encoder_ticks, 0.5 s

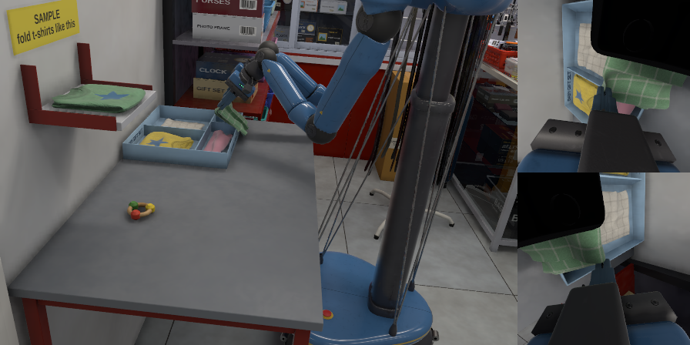R joints -8 10 119 3 -89 -91, 583 -134 952, 62 14 -77, 76 13 63, 2. L joints -36 17 108 -25 -93 -54, 563 -15 952, 63 7 -77, -76 -13 -64, 2. Torso joints 646. Base. Camera 78 1465 1443, 20 -88 -43, -97 -25 7
1959,2156,3399,2084,1035,1010,2,1640,2239,3278,1758,987,1431,2,646,0,0,2048

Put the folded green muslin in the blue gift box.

1956,2253,3232,2079,1066,1008,0,1708,2311,3140,1816,1037,1407,0,646,0,0,2048
